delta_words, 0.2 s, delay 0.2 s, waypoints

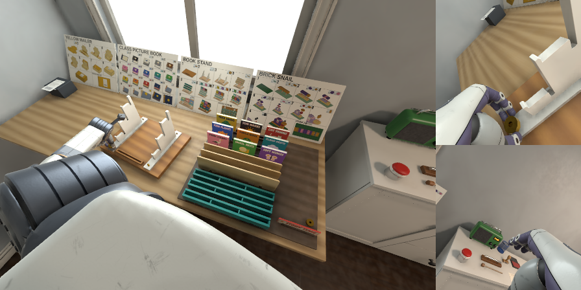R 594 373 47, 32 85 42, 50 -53 68, 96, tips 15 -12 123, 21 106 124, 4 106 125, -13 107 122, -28 104 102. L -535 701 539, 0 100 -1, 84 -1 -54, 25, tips 17 -26 124, 24 -66 125, 6 -67 125, -9 -40 59, -21 -40 53. Base. Head 37 52. Camera 750, 0 79 61, 100 0 0

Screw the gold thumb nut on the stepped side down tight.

R down 1 away 1 tipright 1t500500500i500500500m500500500r500500500l500500500 L right 0 ccw 49 close 2t499498499i500499500m500500500r499500504l500500503 B500500500 E497500
